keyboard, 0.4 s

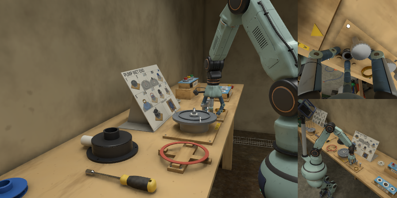R 309 344 1092, -1 100 0, 37 0 93, 42, tips 0 -29 146, 25 14 147, -25 15 146. Base. Camera 372, -1 23 97, 100 4 0

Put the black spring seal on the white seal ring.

> x15 thumb 0 4 0 index -5 -2 0 middle 3 -2 0
